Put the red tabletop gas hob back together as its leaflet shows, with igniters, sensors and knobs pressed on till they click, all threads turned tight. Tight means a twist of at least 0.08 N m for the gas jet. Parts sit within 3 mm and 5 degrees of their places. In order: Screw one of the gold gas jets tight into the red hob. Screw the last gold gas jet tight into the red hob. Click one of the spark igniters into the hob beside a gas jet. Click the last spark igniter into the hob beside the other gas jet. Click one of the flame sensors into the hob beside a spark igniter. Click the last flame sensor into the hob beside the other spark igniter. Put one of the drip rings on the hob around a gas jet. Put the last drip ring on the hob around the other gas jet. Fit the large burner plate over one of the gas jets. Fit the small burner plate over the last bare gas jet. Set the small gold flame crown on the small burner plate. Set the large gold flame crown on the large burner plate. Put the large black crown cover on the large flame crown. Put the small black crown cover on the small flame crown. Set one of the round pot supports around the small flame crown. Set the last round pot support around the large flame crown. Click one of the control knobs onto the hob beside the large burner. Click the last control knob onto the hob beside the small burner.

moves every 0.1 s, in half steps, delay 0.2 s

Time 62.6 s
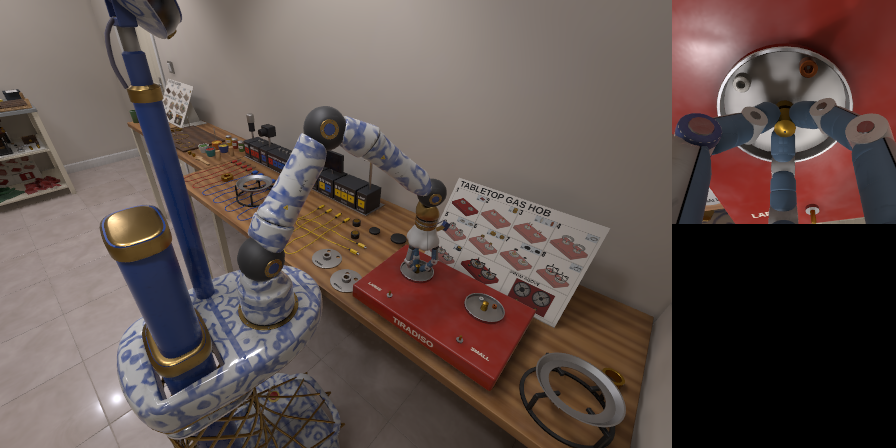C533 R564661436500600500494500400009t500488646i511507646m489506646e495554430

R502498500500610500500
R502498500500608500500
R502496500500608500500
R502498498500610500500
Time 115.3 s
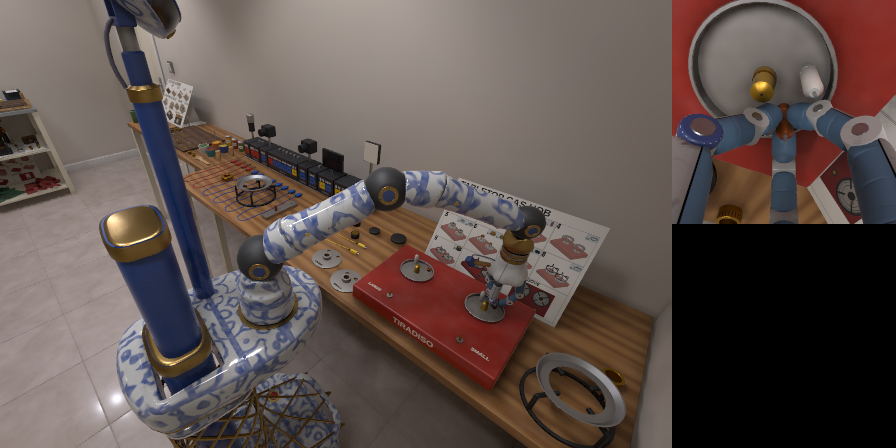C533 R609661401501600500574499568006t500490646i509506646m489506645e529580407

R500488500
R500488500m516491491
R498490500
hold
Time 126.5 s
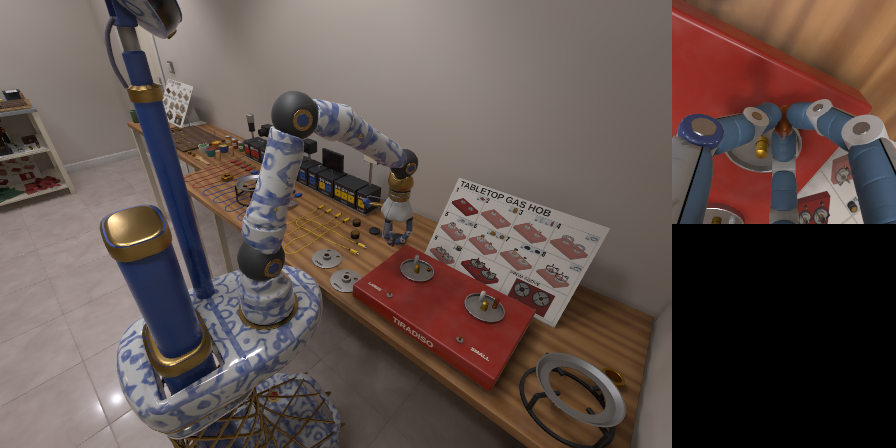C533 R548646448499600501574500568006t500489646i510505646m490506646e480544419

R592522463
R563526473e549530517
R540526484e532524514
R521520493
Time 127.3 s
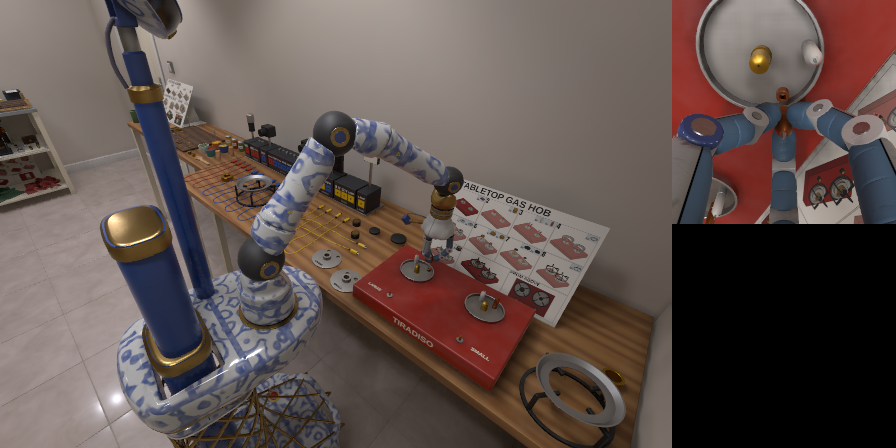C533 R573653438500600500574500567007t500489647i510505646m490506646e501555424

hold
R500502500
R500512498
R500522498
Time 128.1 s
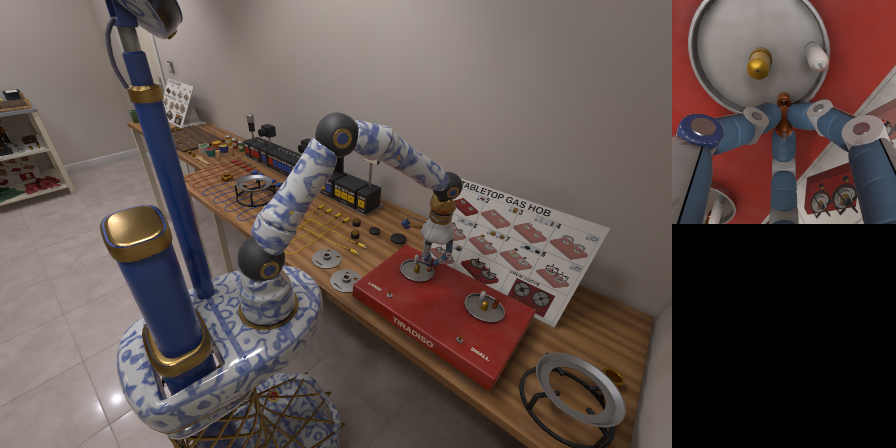C533 R573657438500600500574500568007t500489646i509506646m489506646e502556425

R500514500
R500516500
R500516500i489492492m510494494
R500520500t500510495i487491492m512493493
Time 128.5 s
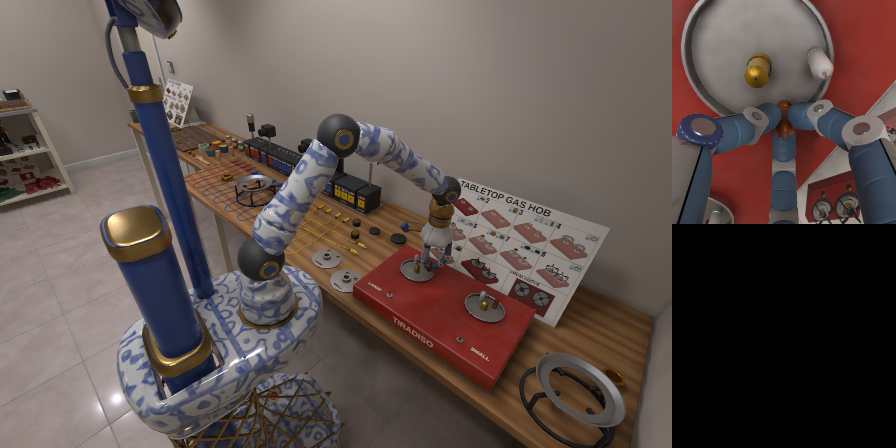C533 R573660438500600500574500567007t500489646i509506646m489506646e503557425

R500520500t500511494i486491491m513492492
Rt500512494i485491491m514492492
R500502500
R500490500
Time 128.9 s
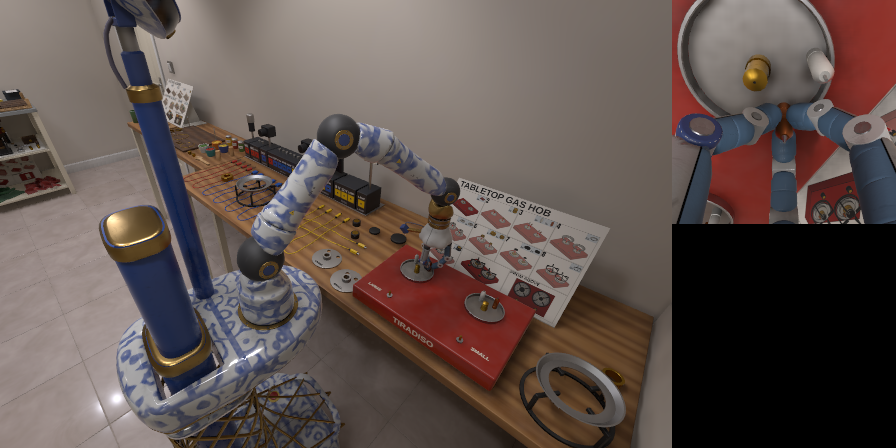C533 R573661438501600501574499567006t500489646i509505645m490506645e503557426

R500488498
Rt500510495i487492493m513493493
Rt500511494i485491491m514492491
Rt500512494i484491490m515491491
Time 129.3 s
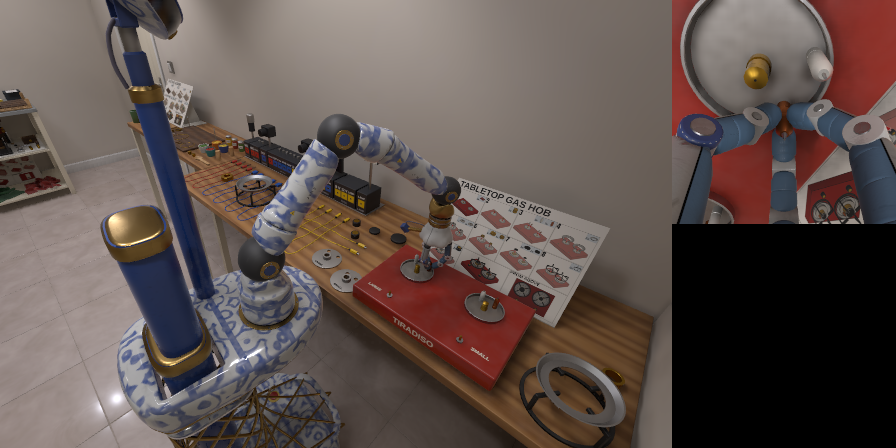C533 R573660438500600500574500567007t500489646i510506646m490506646e503557425

Rt500509495i488493492m511493493
R500496500t500503499i496498498m504498498
R500498500t500499500i501500500m499500500
Rt500499500i501501500m499501500
Rt500498500i502501500m498501500
Rt500498499
Rt500495500i505503500m496503500
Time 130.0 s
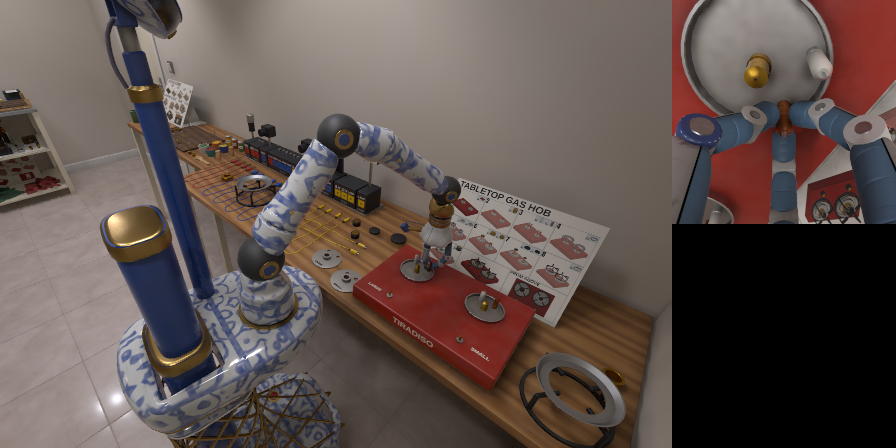C533 R573660438500600500574500567010t500487647i511506647m488507646e503557425

Rt500495500m497502500
hold
R500498500t500498500m498501500
R500482500t500493500i506503500m494503500
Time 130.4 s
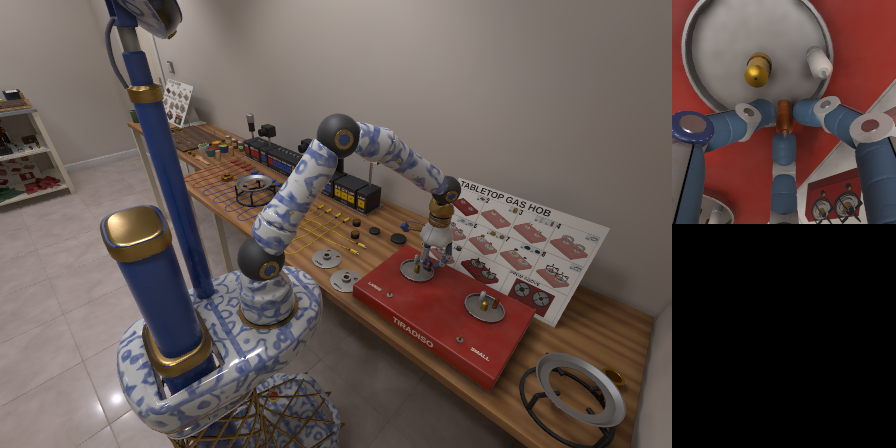C533 R573659438500600500574500567018t500483647i515509647m485509646e503557425

R498462500t500488500i510506500m489506500
R484450512t500484500i514508500m485508501
R466448531t500482500i516509500m484509501
R439462555500496500500t500482500i517510500m483510500
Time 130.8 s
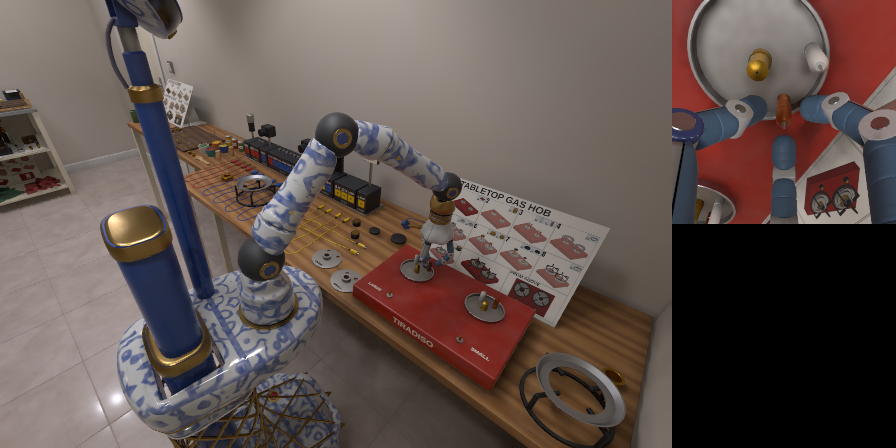C533 R573657438500600500574500567027t500478647i519511647m482511646e501556425

R419476574500492500500t500482500i517510500m483510500
R407488584502490498500t500482500i517510500m483510500
R403494588504492497500t500482500i516509500m484510500
R401496586502490500500t500482500i516509500m484509500
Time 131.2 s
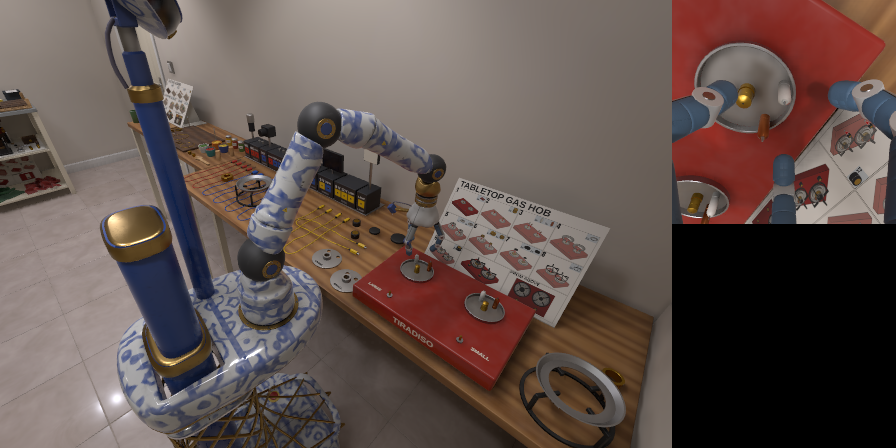C533 R564648446501600501573499569070t500456647i537521647m463521647e491550424

R401498588502490500500t500482499i516509499m484509499
R403498588504490499500t500482499i516509499m484509499
R403500588504490499500t500490500i512507499m488507499
R403500588504490499500t500494501
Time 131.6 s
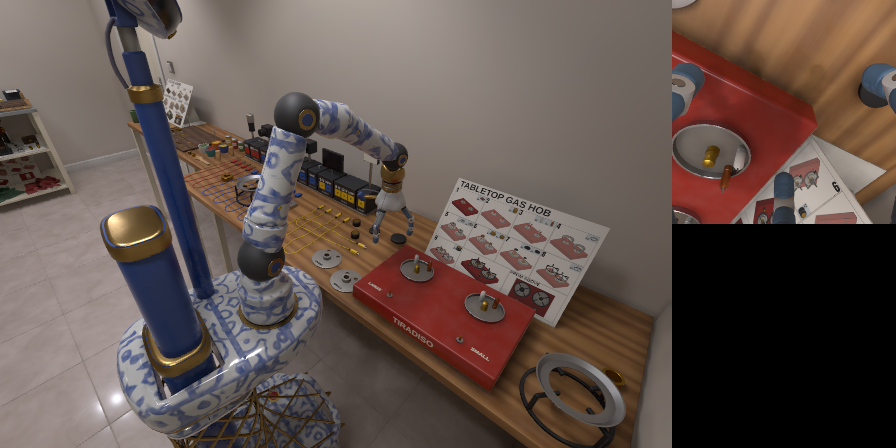C533 R541647466503600502567496574121t500431647i559534647m441534647e479546424

R401500588504490499500t500497500
R401498586504490499500t500498500
R403498588504490499500
R403500588504490499500
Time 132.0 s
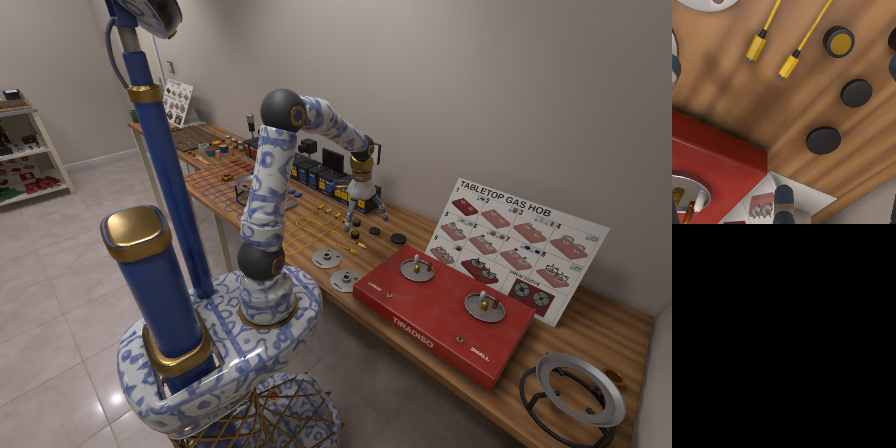C533 R521647485504600504562494579142t500418647i571541646m429541646e473545426

R403500588504490499500
R403500588504490499500
R403500588504490499500e472516546
R403500586504490499500
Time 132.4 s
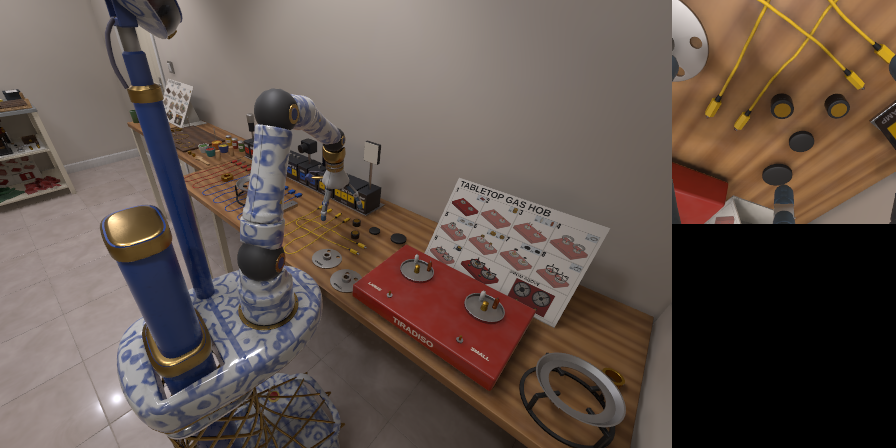C533 R500647503505600506556492583142t500417647i571541646m429541646e468546432

R401500586504490499500
R403500586504490499500
R403500586504490499500
R403502586506490499500
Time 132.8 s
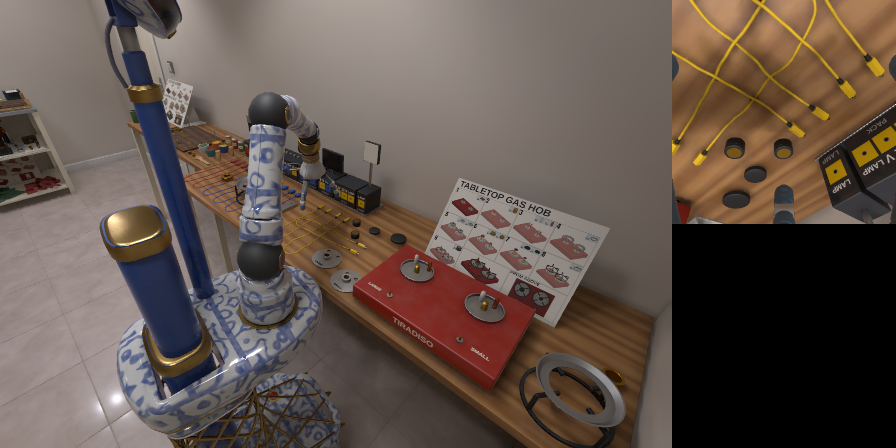C533 R480647521506599509550490586142t500417647i571541646m429541646e462550443

R407504586506490499500
R416508576506490499500
R428510564506490499500
R448512548504492499500
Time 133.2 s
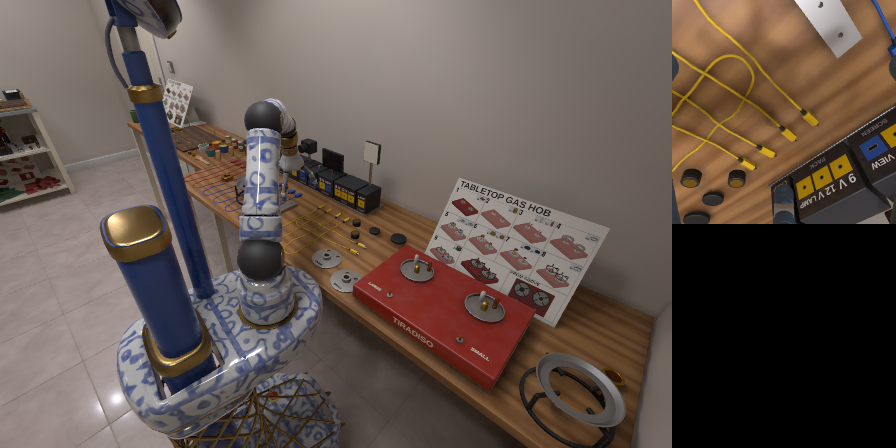C533 R459647540506599511543487589142t500417647i571541646m429541646e456559455

R466514533
R482512519
R491506509
R498502502502498500500
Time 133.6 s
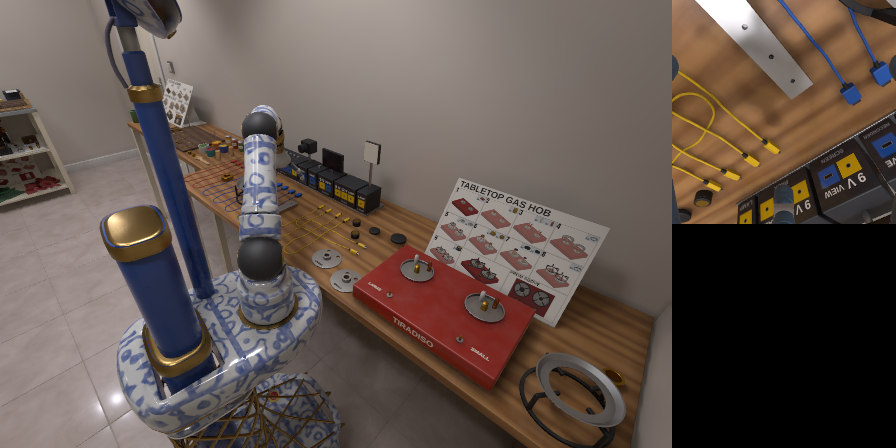C533 R447650550506599513539486591142t500417647i571541646m429541646e451567463

hold
hold
hold
R500500500
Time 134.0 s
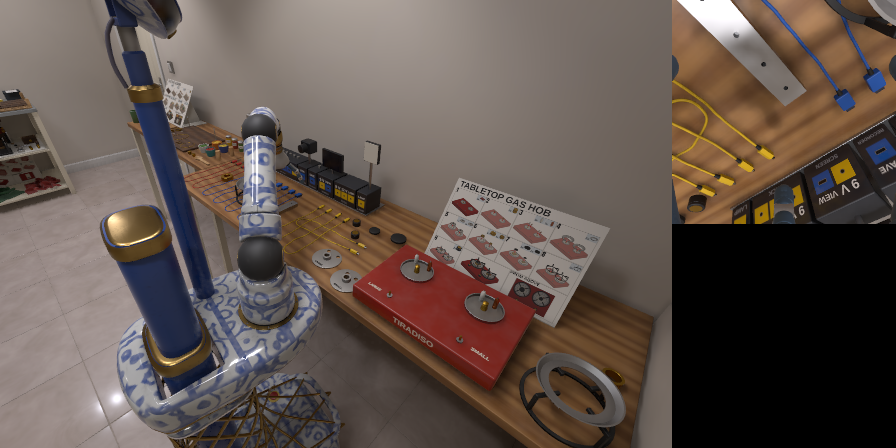C533 R446651552506599514538485591142t500417647i571541646m429541646e451568464

B500502500
B499507500
B497514500
B495520500
B494526500
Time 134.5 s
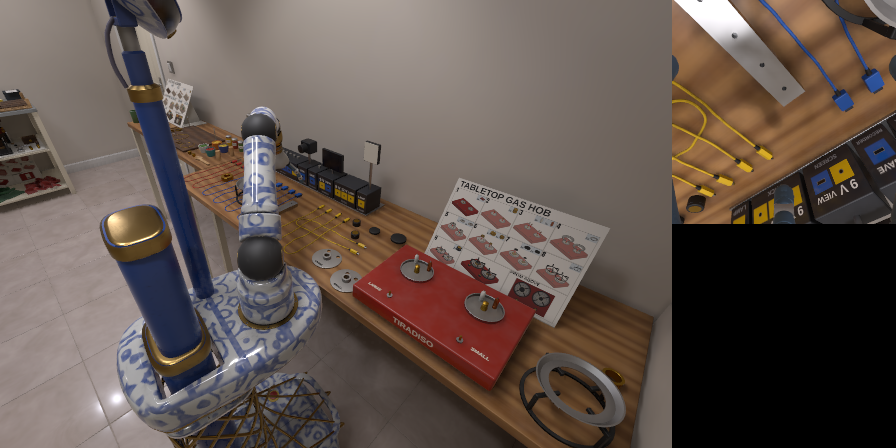C533 R445651552506599514538485591142t500417647i571541646m429541646e450568465

B493532500
B492536500
B492539499
B492540499
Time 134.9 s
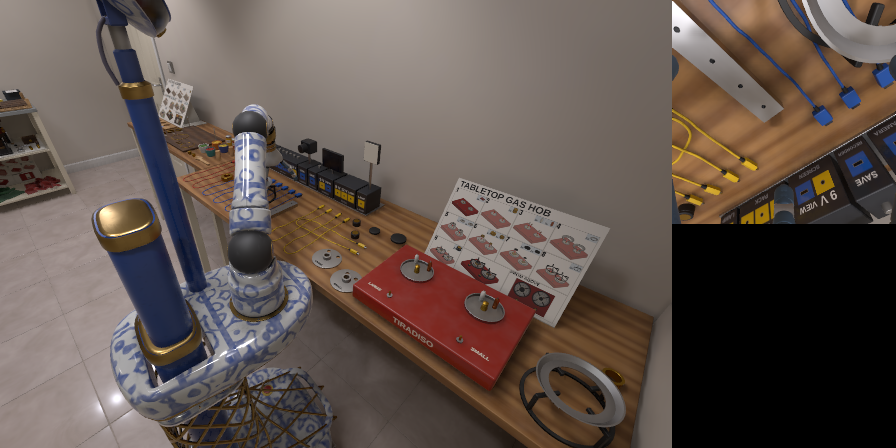C533 R437651559506599514538485591142t500417647i571541646m429541646e442568472

B491540500
B491538500
B492535500
B494531500
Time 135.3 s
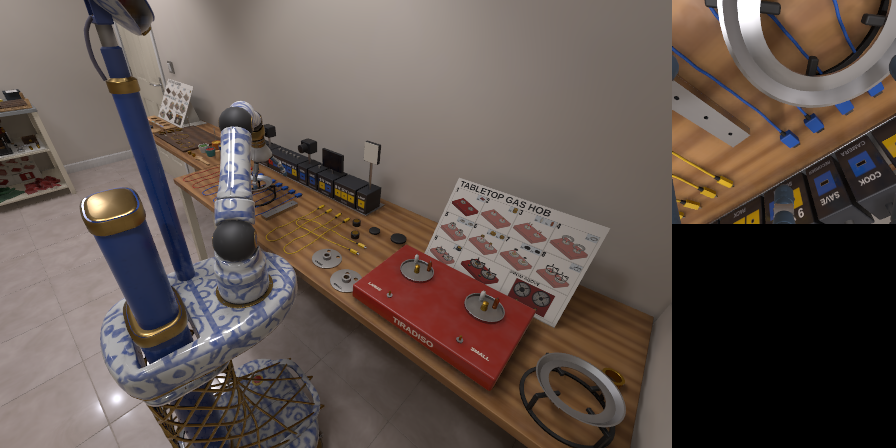C533 R426651569506599514538485591142t500417647i571541646m429541646e429568483

B495526500
B496520500
B497512500
hold
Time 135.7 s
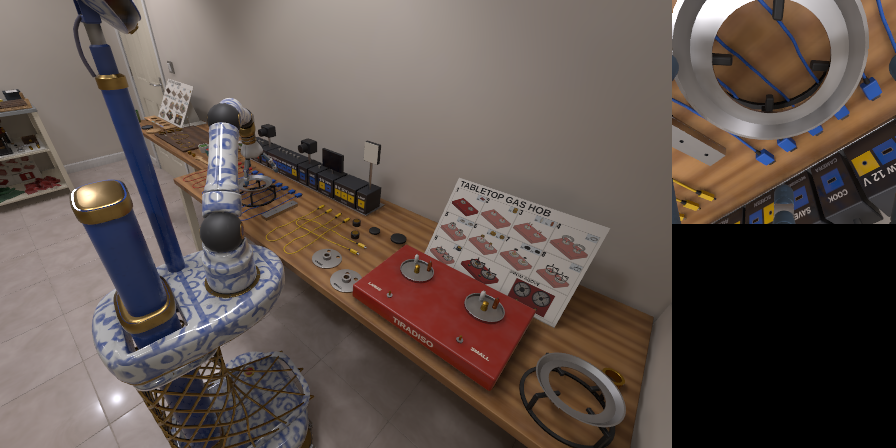C533 R414651579506599514538485591142t500417647i571541646m429541646e419568492

hold
hold
hold
hold
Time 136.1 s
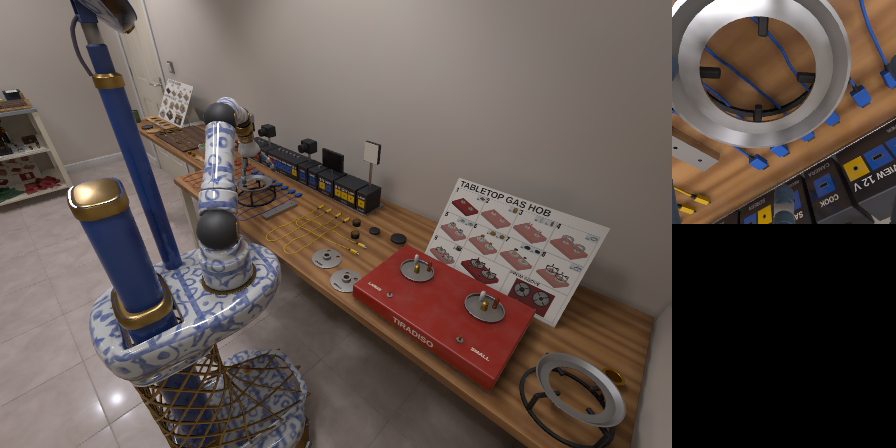C533 R412651581506599514538485591142t500417647i571541646m429541646e416568494

Rt500495497i504503498m495503498
Rt500486491i513508492m487508492
Rt500478484i520512486m480511486
Rt500479484i520511485m481511485
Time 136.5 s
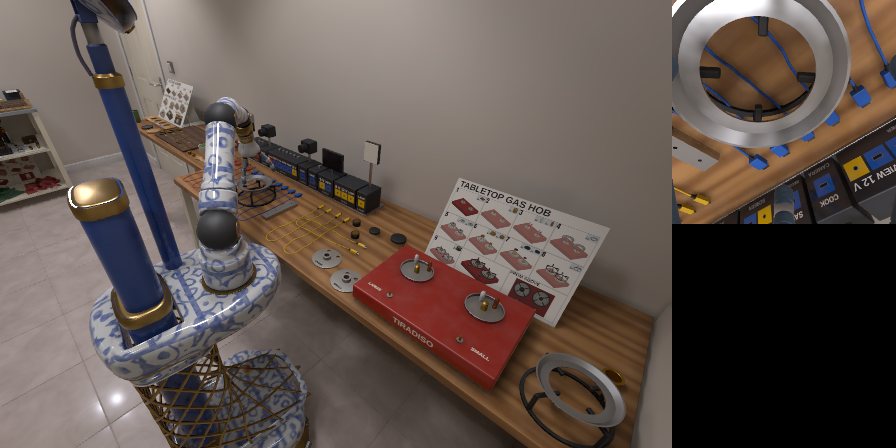C533 R412651581506599514538485591142t500417646i572541646m428542646e416568494

Rt500486488i514508488m487508488
hold
Rt500498498
hold
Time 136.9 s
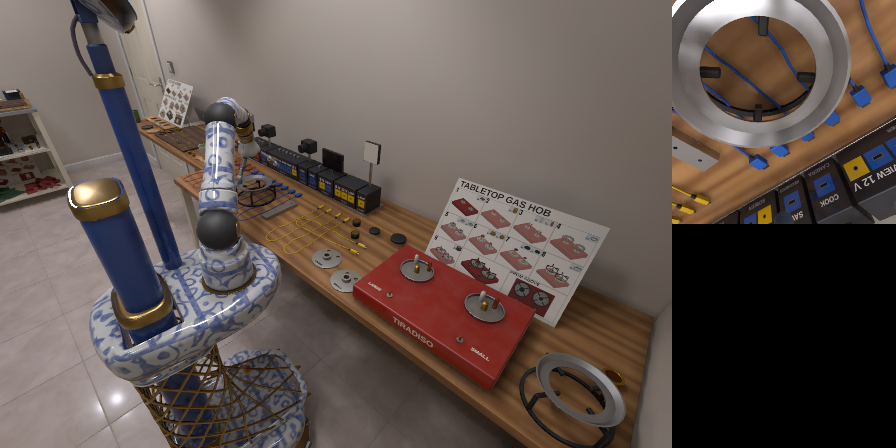C533 R412651581506599514538485591142t500393629i593554631m407554631e416568494

R500502498t500503503i497498503m502498502
R499508494t500502502i497498503m503498503
R497516492t500506504i491495507m509495507
R497522494t500499499i499500500m500499500
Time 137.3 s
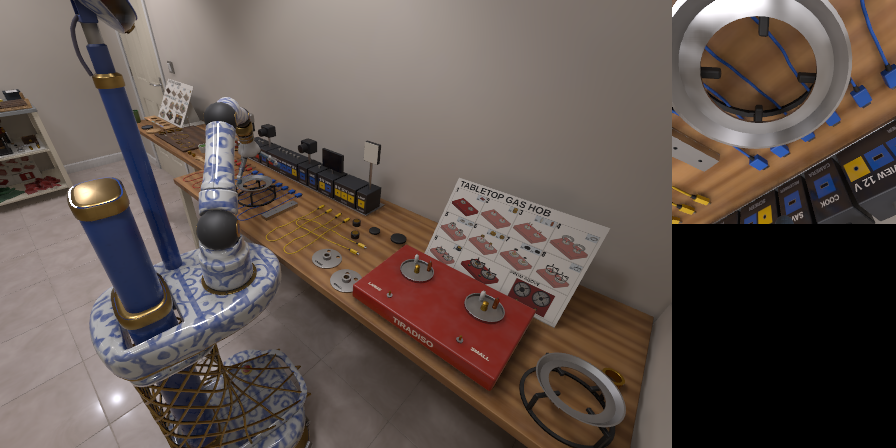C533 R412651581506599514538485591142t500392628i595555630m407554631e416568494

R500526498t500506504i493496505m507496505
R500528500t500500501i501501498m497502497
R500528502t500501501
R500530502
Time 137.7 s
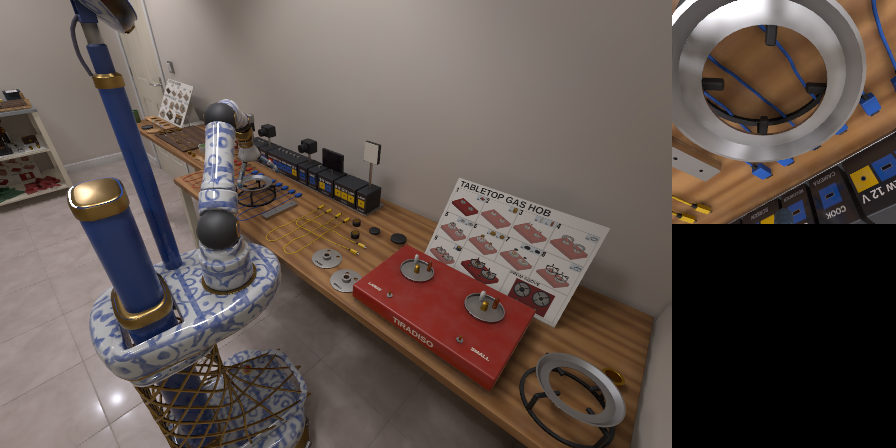C533 R412656580506599514538485591142t500396631i589552634m413550635e416568494

R503530504i502501499
R503526506
R503518506
R503508504
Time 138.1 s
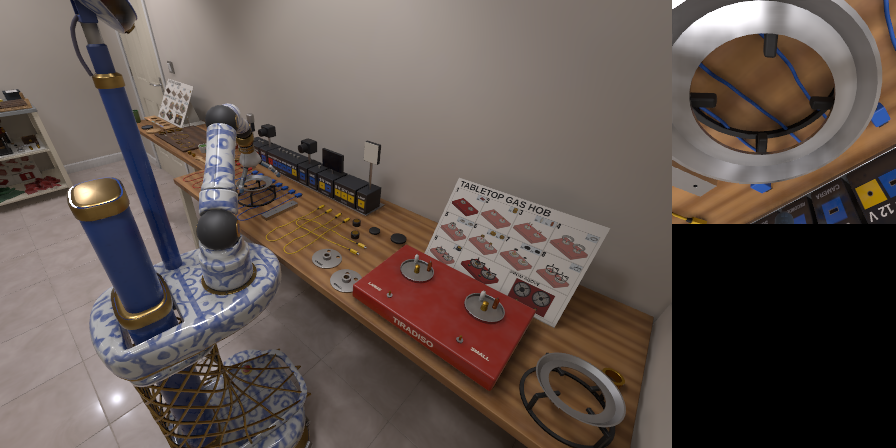C533 R412662580506599514538485591142t500396631i590552633m410552632e416570496

hold
hold
Ri499499501m501499502
Ri494496506m504497505
Ri490494507m510494507
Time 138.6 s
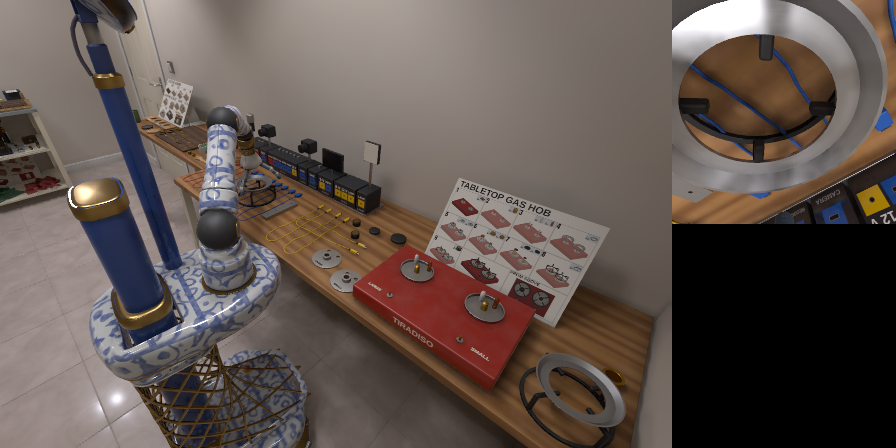C533 R412664581506599514538485591142t500396631i591553632m410552632e416572497

Ri490494507m510494507
Ri490494507m510494507
Ri489494506m511494506
Ri489494506m511494506
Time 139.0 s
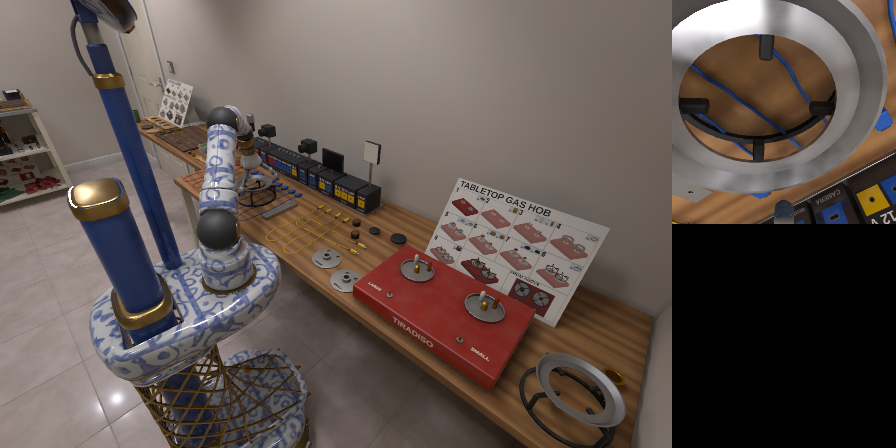C533 R412664581506599514538485591142t500396631i582547639m419547639e416572497

Ri489494505m511494505
Ri489494504m511494504
Ri489493504m511494504
Ri490494503m509495503
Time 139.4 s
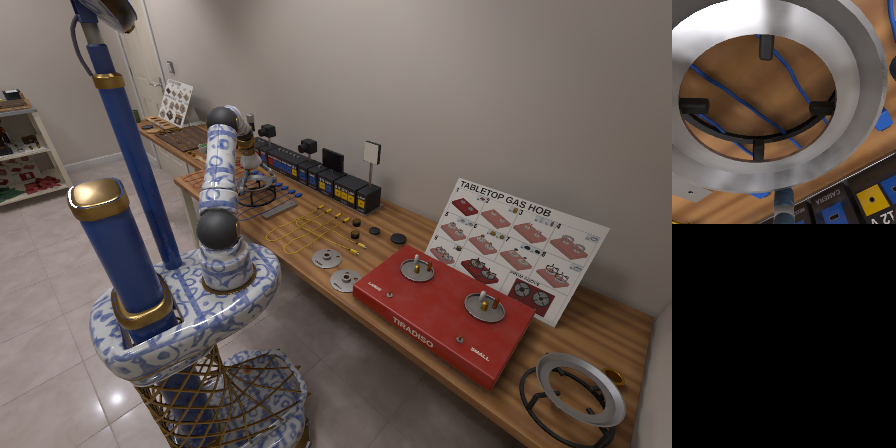C533 R412664581506599514538485591142t500396631i571541645m429541646e416572497

Ri489493503m511493503
Ri488494503m512494503
Ri489495503
Rm511495503
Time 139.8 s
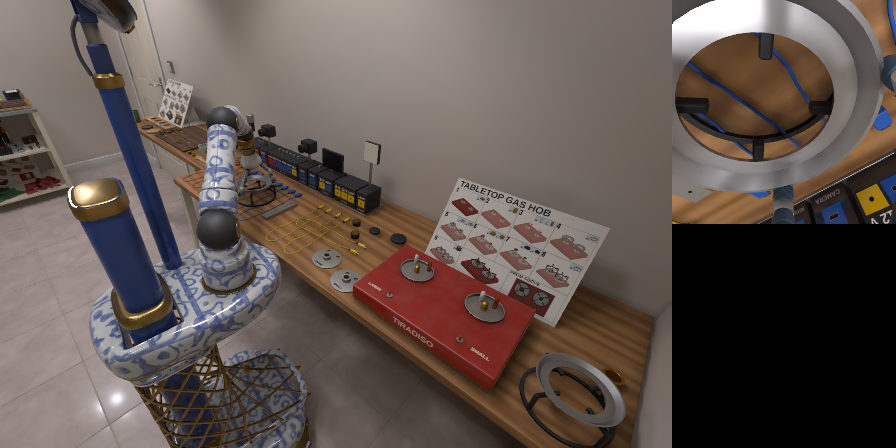C533 R412664581506599514538484591142t500395630i565536648m435536648e416572497

R500498500t500502501
R500494500
R500490500
R500486500
R500484500
hold
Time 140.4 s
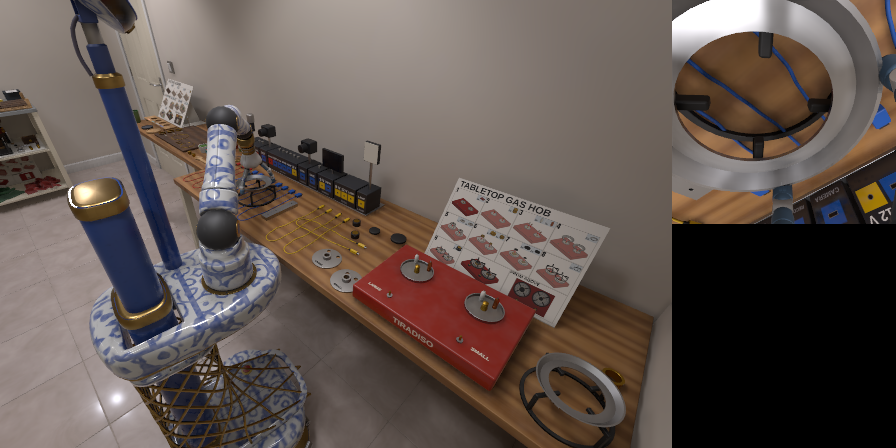C533 R412663581506599514538485591142t500395630i565536648m435536648e416571497

R500494500
hold
hold
R503480495
R509462491
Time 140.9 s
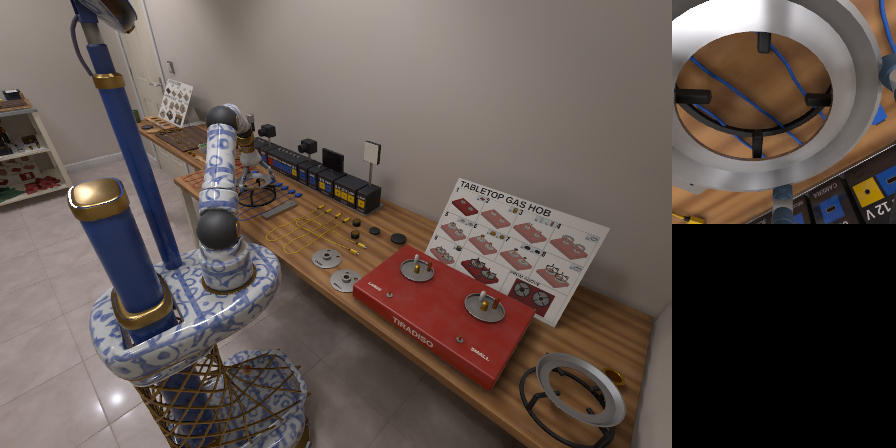C533 R412661581506599514538485591142t500395630i565536648m435536648e416571496

R527452476
R545454463500498500500
R562460451
R569470444498498500500
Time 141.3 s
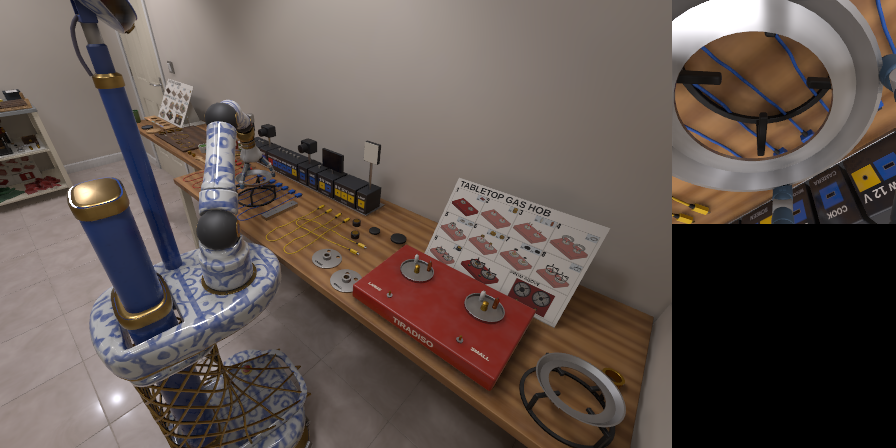C533 R414655579506599514538484591142t500395630i565536648m435536648e418567493

R572480440498498500500
R574486437498496498500
R574492437
R574494439498498500500
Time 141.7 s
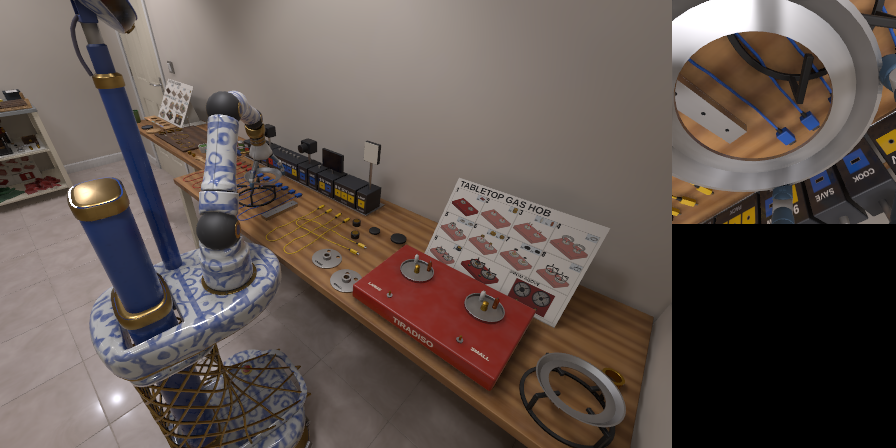C533 R426649570506599515536484592142t500395630i565536648m435536648e424557483

R574496439498498500500
R576498439
R576500439498498498500
R576500439500496500500
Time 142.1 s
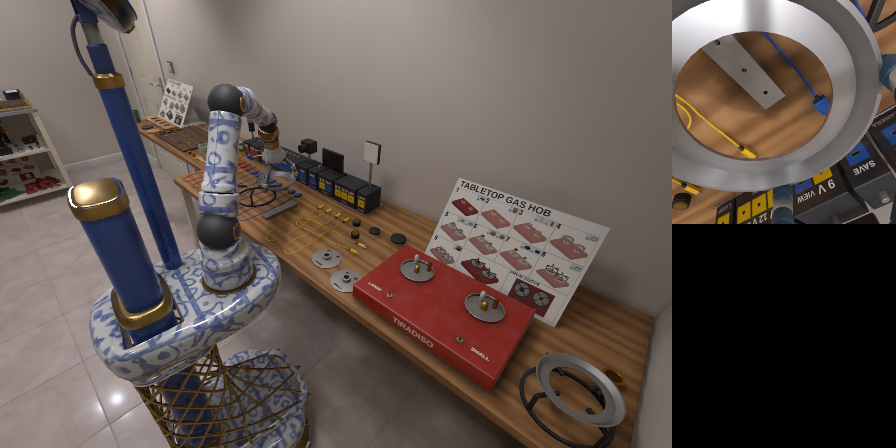C533 R442647557505599515534484593142t500395630i565536648m435536648e430551473

R574498437
R574498437498498500500
R570500440498498498500
R567500444498498498500
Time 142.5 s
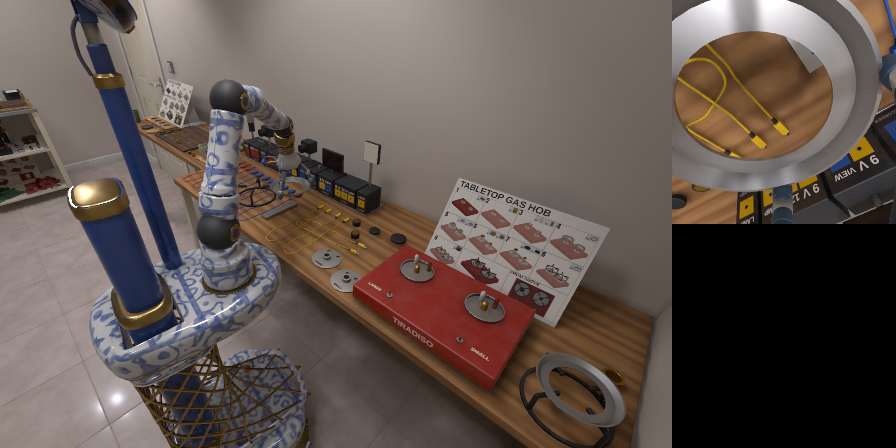C533 R458648544505599515532484593142t500395630i565536648m435536648e434547464

R556498456
R540498468
R524500481
R513500490500498500500
